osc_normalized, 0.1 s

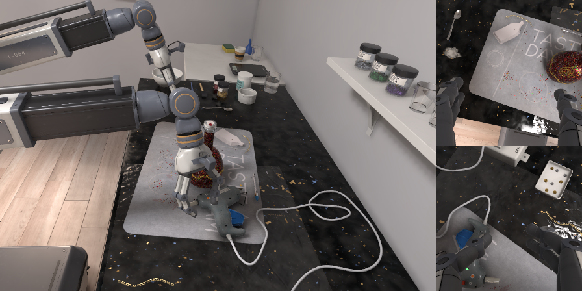R 704 -194 142, 22 -36 -91, -86 -52 0, 49, tips 0 -34 145, 12 32 146, -12 33 146. L 632 254 232, 36 7 -93, 15 -99 -2, 126, tips 0 75 146, 12 -74 147, -12 -74 147. Camera 617 -738 690, 16 81 -56, 99 -11 11

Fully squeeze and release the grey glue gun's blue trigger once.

done
